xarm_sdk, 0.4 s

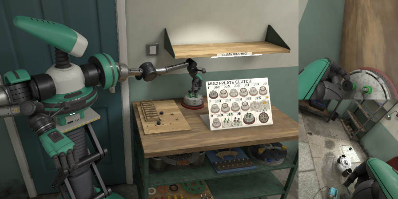R 486 -202 278, 13 2 -99, 97 21 13, 5, tips 15 32 125, 16 61 126, 7 43 74, -10 40 66, -21 39 59. L 143 887 113, -1 -21 -98, -1 -98 21, 27, tips 15 -19 124, 16 -78 125, 6 -43 74, -10 -40 66, -22 -39 59. Base. Camera 1076 -389 801, -67 59 -44, 66 75 0
right.set_servo_cartesian([485.7, -201.9, 277.8, 172.3, 0.6, 102.2])
right.set_gripper_position(41)
right.move_thumb(14.9, 32.4, 124.6)
right.move_index(15.7, 61.2, 125.7)
right.move_middle(6.5, 43.1, 73.6)
right.move_ring(-10.1, 40.1, 66.1)
right.move_little(-21.3, 39.1, 59.3)
left.set_servo_cartesian([143.4, 887.5, 113.3, 168.0, 0.7, -0.6])
left.set_gripper_position(242)
left.move_thumb(14.8, -18.6, 124.3)
left.move_index(15.6, -78.4, 125.4)
left.move_middle(6.2, -43.4, 74.2)
left.move_ring(-9.8, -40.4, 66.0)
left.move_little(-21.5, -39.5, 59.1)
base.move(0.0, 0.0, 0.0)

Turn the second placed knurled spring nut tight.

right.set_servo_cartesian([485.2, -202.2, 277.9, 172.3, 0.5, 102.2])
right.set_gripper_position(45)
right.move_thumb(14.8, 32.5, 124.6)
right.move_index(16.3, 61.3, 125.8)
right.move_middle(6.5, 43.1, 73.7)
right.move_ring(-10.1, 40.1, 65.9)
right.move_little(-21.0, 39.1, 59.4)
left.set_servo_cartesian([153.7, 872.5, 117.1, 167.9, 0.7, -0.7])
left.set_gripper_position(218)
left.move_index(15.9, -72.9, 125.5)
left.move_middle(6.6, -43.3, 74.0)
left.move_ring(-9.9, -40.4, 65.5)
left.move_little(-20.8, -39.5, 58.3)
base.move(-0.1, -0.2, 0.0)
